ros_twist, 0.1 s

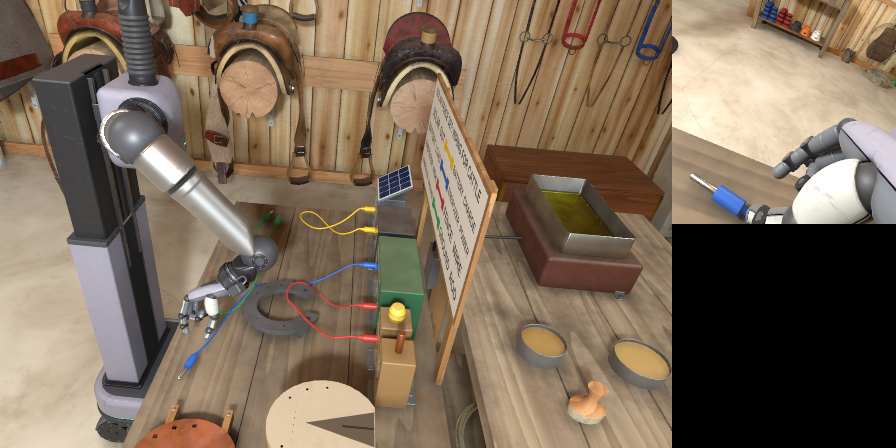R 299 -476 62, -9 -44 -89, -98 19 0, 16, tips 13 20 105, 13 59 105, 5 37 62, -8 33 56. Base. Camera 563 -1122 759, -1 84 -54, 100 6 7

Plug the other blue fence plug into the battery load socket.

twist: {linear: {x: 0.000, y: 0.000, z: 0.000}, angular: {x: 0.00, y: 0.00, z: 0.00}}
gripper: {position: 0.016}
thumb: {thumb_x: 0.000, thumb_y: 0.000, thumb_z: 0.000}
index: {index_x: 0.000, index_y: 0.000, index_z: 0.000}
middle: {middle_x: 0.000, middle_y: 0.000, middle_z: 0.000}
ring: {ring_x: 0.000, ring_y: 0.000, ring_z: 0.000}
cmd_vel: {linear: {x: 0.000, y: 0.000}, angular: {z: 0.00}}
